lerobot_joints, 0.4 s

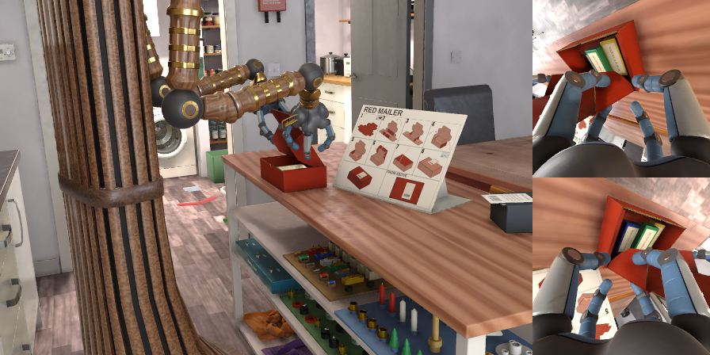R joints 11 -14 -5 117 26 -85 -48, 515 -154 150, 33 42 -85, 64 57 52, 61, tips 0 -40 179, 40 1 179, 0 40 179, -40 0 178. L joints -8 8 9 94 31 -100 -76, 596 87 150, 0 -53 -85, -15 84 -52, 62, tips 0 40 179, 40 0 179, -1 -42 179, -39 0 179. Torso joints 666. Base. Camera -727 -1536 512, 59 77 -24, 79 -62 -5
{"right_j1.pos": 11.0, "right_j2.pos": -14.2, "right_j3.pos": -4.7, "right_j4.pos": 117.0, "right_j5.pos": 25.7, "right_j6.pos": -85.4, "right_j7.pos": -48.0, "right_grip.pos": 31, "right_thumb_x.pos": 0.0, "right_thumb_y.pos": -39.9, "right_thumb_z.pos": 179.1, "right_index_x.pos": 40.3, "right_index_y.pos": 0.7, "right_index_z.pos": 179.1, "right_middle_x.pos": -0.4, "right_middle_y.pos": 40.4, "right_middle_z.pos": 178.8, "right_ring_x.pos": -39.7, "right_ring_y.pos": 0.1, "right_ring_z.pos": 178.4, "left_j1.pos": -8.5, "left_j2.pos": 7.9, "left_j3.pos": 8.9, "left_j4.pos": 94.0, "left_j5.pos": 31.3, "left_j6.pos": -100.3, "left_j7.pos": -75.7, "left_grip.pos": 32, "left_thumb_x.pos": 0.0, "left_thumb_y.pos": 39.9, "left_thumb_z.pos": 178.8, "left_index_x.pos": 40.3, "left_index_y.pos": -0.5, "left_index_z.pos": 179.4, "left_middle_x.pos": -1.2, "left_middle_y.pos": -41.9, "left_middle_z.pos": 179.3, "left_ring_x.pos": -39.4, "left_ring_y.pos": -0.2, "left_ring_z.pos": 178.7, "t1.pos": 665.9, "forward.pos": 0.0, "left.pos": 0.0, "turn_left.pos": 0.0}

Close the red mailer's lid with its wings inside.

{"right_j1.pos": 9.5, "right_j2.pos": -7.6, "right_j3.pos": -3.3, "right_j4.pos": 107.7, "right_j5.pos": 26.2, "right_j6.pos": -96.8, "right_j7.pos": -54.3, "right_grip.pos": 31, "right_thumb_x.pos": 0.0, "right_thumb_y.pos": -39.3, "right_thumb_z.pos": 178.4, "right_index_x.pos": 40.5, "right_index_y.pos": 1.0, "right_index_z.pos": 178.9, "right_middle_x.pos": 0.0, "right_middle_y.pos": 39.4, "right_middle_z.pos": 178.6, "right_ring_x.pos": -40.0, "right_ring_y.pos": 0.1, "right_ring_z.pos": 178.5, "left_j1.pos": -7.9, "left_j2.pos": 13.9, "left_j3.pos": 5.9, "left_j4.pos": 83.0, "left_j5.pos": 23.4, "left_j6.pos": -106.8, "left_j7.pos": -83.0, "left_grip.pos": 30, "left_thumb_x.pos": 0.0, "left_thumb_y.pos": 39.4, "left_thumb_z.pos": 179.0, "left_index_x.pos": 40.4, "left_index_y.pos": -0.9, "left_index_z.pos": 179.1, "left_middle_x.pos": 1.6, "left_middle_y.pos": -37.7, "left_middle_z.pos": 178.6, "left_ring_x.pos": -39.3, "left_ring_y.pos": -0.3, "left_ring_z.pos": 178.9, "t1.pos": 665.8, "forward.pos": 0.0, "left.pos": 0.2, "turn_left.pos": 0.0}
